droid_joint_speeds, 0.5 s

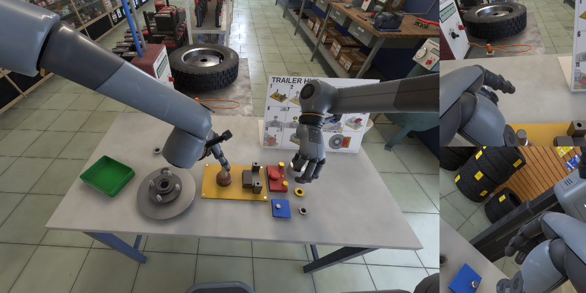R joints 99 70 -126 88 -35 95 15, 413 -247 1031, -18 23 -96, -98 8 20, 32, tips 17 23 124, 26 71 125, 6 70 125, -13 40 67. L joints 123 43 -122 118 -130 38 -28, 495 -22 1029, 7 -50 -87, -97 -23 6, 69, tips 17 12 122, 29 -103 124, 6 -44 75, -13 -40 67. Torso joints 728. Head -2 49. Camera 128 -3 1480, 66 -2 -75, -4 -100 0

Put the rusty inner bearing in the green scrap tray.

[0.01, 0.01, 0.00, 0.00, 0.00, 0.01, 0.00, 0.67, 0.000, 0.000, 0.000, 0.000, 0.000, 0.000, 0.000, 0.000, 0.000, 0.000, 0.000, 0.000, -0.30, -0.16, 0.03, -0.06, -0.36, 0.15, 0.25, 0.50, 0.000, -0.019, 0.002, -0.001, 0.022, 0.001, 0.000, 0.000, 0.000, 0.000, 0.000, 0.000, -0.003, 0.00, 0.00]
